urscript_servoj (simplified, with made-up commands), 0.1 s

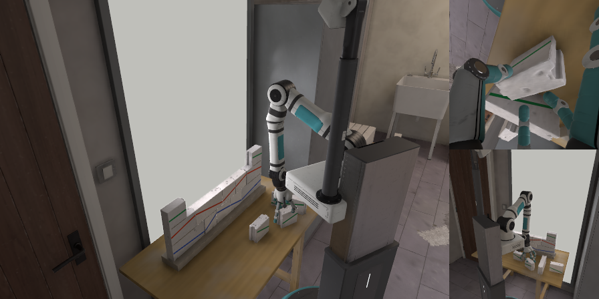R joints -23 56 130 -88 18 108, 354 41 106, 2 -33 -94, 100 8 0, 63, tips 0 -39 146, 113 -36 129, 23 32 147, -23 32 147, -113 -37 129. Torso joints 836. Base. Camera -742 904 1141, 81 -37 -45, -43 -90 -3
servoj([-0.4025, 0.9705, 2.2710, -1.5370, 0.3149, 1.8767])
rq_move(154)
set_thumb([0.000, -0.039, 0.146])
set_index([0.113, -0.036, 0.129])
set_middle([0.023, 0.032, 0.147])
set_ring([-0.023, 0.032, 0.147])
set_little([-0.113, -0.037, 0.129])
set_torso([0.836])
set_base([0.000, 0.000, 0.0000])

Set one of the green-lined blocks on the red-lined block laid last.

servoj([-0.4027, 1.0408, 2.2335, -1.6608, 0.3167, 2.0056])
rq_move(180)
set_thumb([0.000, -0.032, 0.146])
set_middle([0.019, 0.027, 0.147])
set_ring([-0.018, 0.025, 0.147])
